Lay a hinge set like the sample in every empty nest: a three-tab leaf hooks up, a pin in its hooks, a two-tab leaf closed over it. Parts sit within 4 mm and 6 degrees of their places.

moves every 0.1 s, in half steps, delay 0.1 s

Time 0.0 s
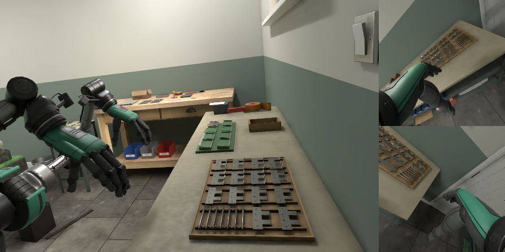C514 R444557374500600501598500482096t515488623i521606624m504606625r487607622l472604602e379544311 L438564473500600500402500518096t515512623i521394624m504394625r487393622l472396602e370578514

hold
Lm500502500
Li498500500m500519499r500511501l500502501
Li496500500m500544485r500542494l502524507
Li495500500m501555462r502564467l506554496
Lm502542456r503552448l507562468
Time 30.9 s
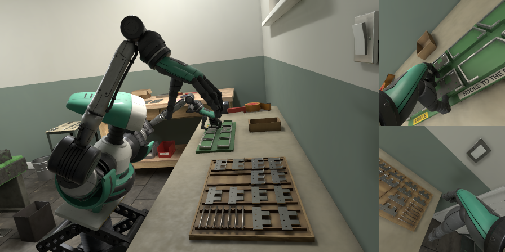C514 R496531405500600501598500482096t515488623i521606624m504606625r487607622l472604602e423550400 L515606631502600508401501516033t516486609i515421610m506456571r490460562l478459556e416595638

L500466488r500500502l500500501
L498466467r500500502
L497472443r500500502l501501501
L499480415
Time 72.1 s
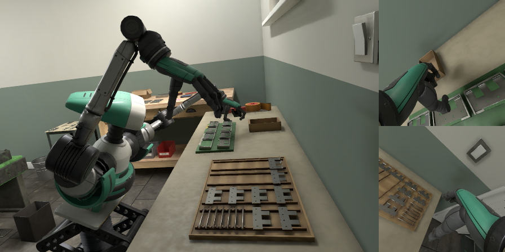C514 R496532405500600501598500482096t515488623i521606624m504606625r487607622l472604602e422550400 L548594612502600496401502517032t516486609i516421609m506457574r490460566l478461560e449583631

L514500395
L514500393
L514500393
L514500393e540484473
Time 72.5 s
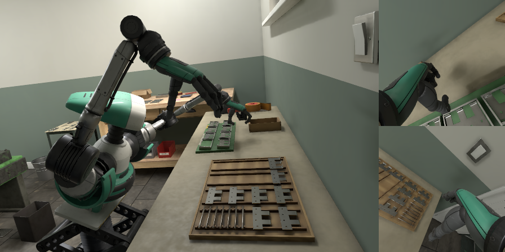C514 R496531405500600501598500482096t515488623i521606624m504606625r487607622l472604602e422550400 L551594589502600496401502517032t516486609i516421609m506457574r490460566l478461560e456582626

L514500395500502498500
L512498395
L512500395
L514500395
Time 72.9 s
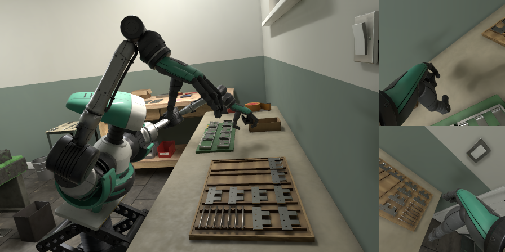C514 R496531405500600501598500482096t515488623i521606624m504606625r487607622l472604602e422550400 L554594570502600497402503518032t516486609i516421609m506457574r490460566l478461560e463579621

L514500395502500498500
L514500393e546480441
L514500395
L514496395
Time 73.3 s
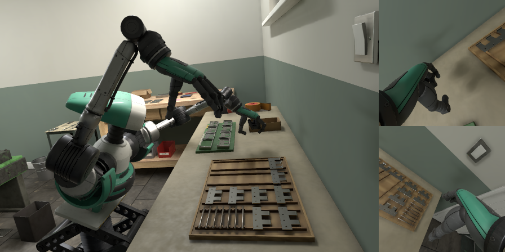C514 R496531405500600501598500482096t515488623i521606624m504606625r487607622l472604602e422549400 L558593544503600498402503518032t516486609i516421609m506457574r490460566l478461560e476575607

L512502395
L514500395500500498500
L514500395e531480419
L514500395
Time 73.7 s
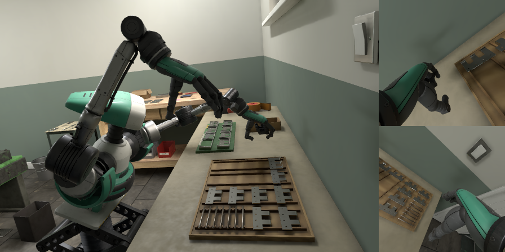C514 R496531405500600501598500482096t515488623i521606624m504606625r487607622l472604602e422550400 L562594522503600498402503518032t516486609i516421609m506457574r490460566l478461560e484573590

L514500395500500498500
L513510403
L511524417
L508532437501500496500
